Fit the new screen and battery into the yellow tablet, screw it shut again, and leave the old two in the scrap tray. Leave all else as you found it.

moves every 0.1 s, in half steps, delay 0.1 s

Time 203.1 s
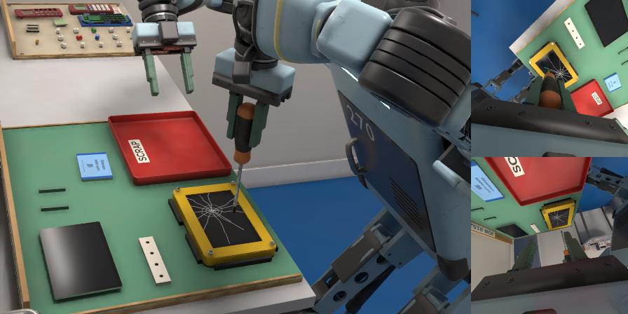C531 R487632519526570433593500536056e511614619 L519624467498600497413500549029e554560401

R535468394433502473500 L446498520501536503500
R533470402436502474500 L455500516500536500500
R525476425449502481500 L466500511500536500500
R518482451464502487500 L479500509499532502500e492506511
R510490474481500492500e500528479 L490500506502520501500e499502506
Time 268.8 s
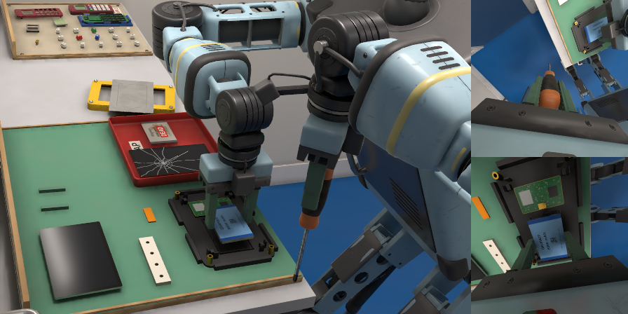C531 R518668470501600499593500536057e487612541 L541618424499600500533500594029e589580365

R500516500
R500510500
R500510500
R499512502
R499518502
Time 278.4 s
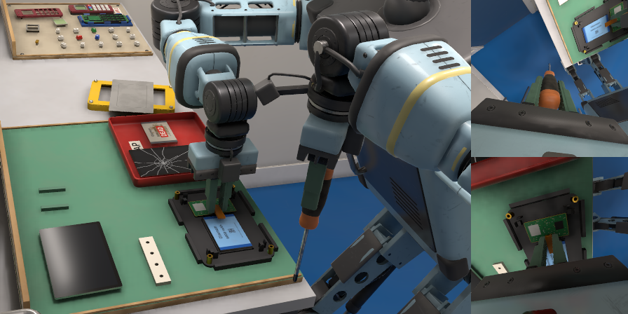C531 R513670483501600500594499535013e485613556 L541618424499600500533500594029e589580365

hold
hold
R500490500
R500480500
R500484500
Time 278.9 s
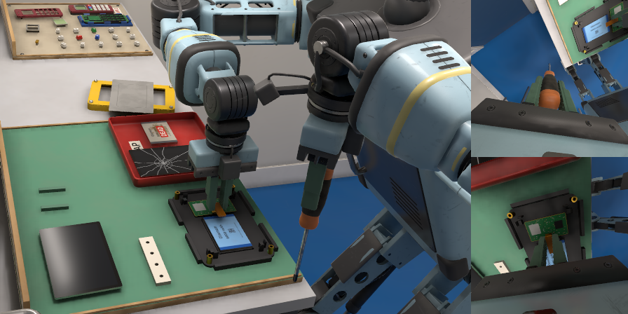C531 R513669483501600500594499535013e485612556 L541618424499600500533500594029e589580365

hold
hold
R500512500
R500522500
R500520500
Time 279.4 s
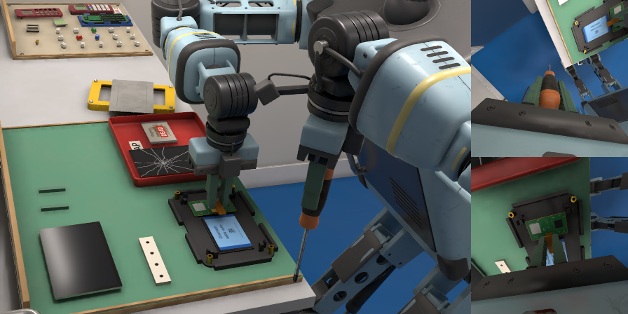C531 R513669483501600500594499535013e485612556 L541618424499600500533500594029e589580365

R500514500
R500510500
R500510500
R500514500
R500520500
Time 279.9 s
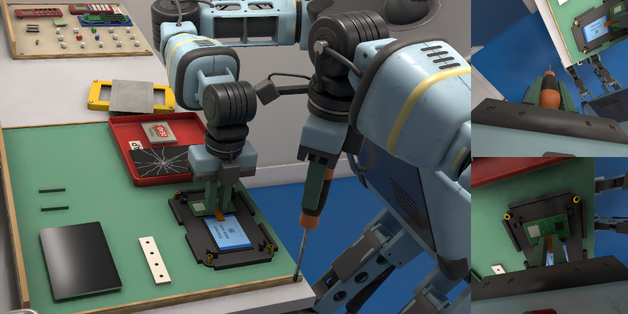C531 R513672483501600500594499535013e486614556 L541618424499600500533500594029e589580365

hold
hold
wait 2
R500510500
R500502500
R500498500
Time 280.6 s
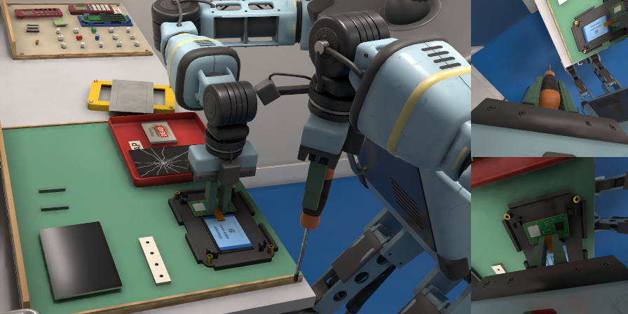C531 R513672483501600500594500535013e486614556 L541618424499600500533500594029e589580365

R500494500
hold
hold
hold
R500496500
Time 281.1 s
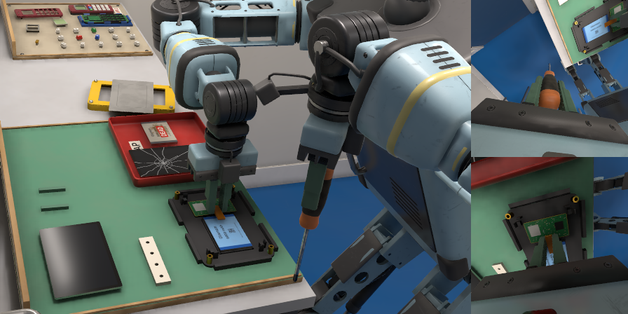C531 R513671483501600500594499535013e485613556 L541618424499600500533500594029e589580365

R500494500
hold
hold
hold
R500488500
R500478500
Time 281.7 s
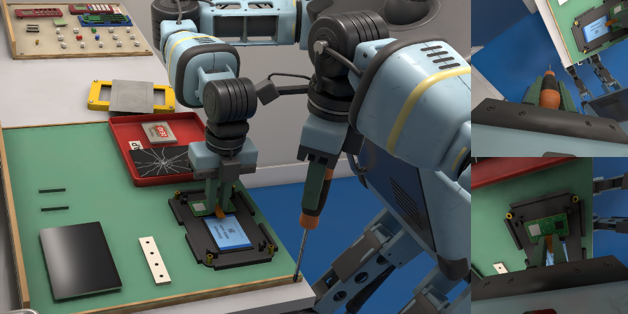C531 R513670483501600500594499535013e485613556 L541618424499600500533500594029e589580365

R500484500
hold
hold
R500510500
R500520500
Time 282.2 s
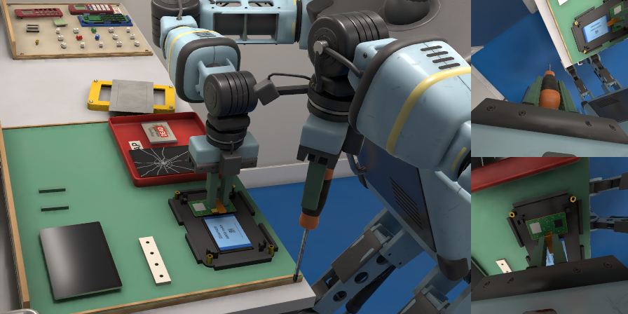C531 R513667483501600500594499535013e485611556 L541618424499600500533500594029e589580365

R500522500
R500516500e500502500
R500512500
R500510500
R502518501
